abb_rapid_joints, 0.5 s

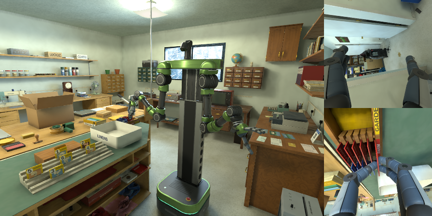R joints 89 1 131 18 -96 -166, 174 -593 121, 36 10 -93, -6 99 9, 0, tips 0 -8 145, 12 7 146, -12 8 146. L joints 56 0 133 0 -101 0, 369 637 196, 55 78 -31, -18 -25 -95, 126, tips 0 75 145, 12 -74 147, -12 -74 147. Torso joints 612. Base. Camera 1403 736 587, -79 -58 -22, -59 80 1
T_ROB_R: MoveAbsJ [88.5,1.4,131.3,17.7,-95.8,-165.6], vmax, fine, tool0;
T_ROB_R: g_MoveTo 0.0;
T_ROB_R: Set_thumb [0.0,-8.1,144.7];
T_ROB_R: Set_index [11.5,7.4,146.2];
T_ROB_R: Set_middle [-11.5,7.6,146.1];
T_ROB_L: MoveAbsJ [55.5,0.0,132.6,0.3,-100.6,-0.4], vmax, fine, tool0;
T_ROB_L: g_MoveTo 126.1;
T_ROB_L: Set_thumb [0.0,75.2,145.4];
T_ROB_L: Set_index [11.5,-74.1,146.5];
T_ROB_L: Set_middle [-11.5,-74.1,146.5];
Set_torso [611.6];
Set_base [0.0,0.0,0.0];

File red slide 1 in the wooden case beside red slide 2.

T_ROB_R: MoveAbsJ [87.3,0.1,130.4,15.0,-93.6,-167.0], vmax, fine, tool0;
T_ROB_R: g_MoveTo 0.6;
T_ROB_R: Set_thumb [0.0,-0.3,141.5];
T_ROB_R: Set_index [11.5,0.6,143.5];
T_ROB_R: Set_middle [-11.5,0.8,143.4];
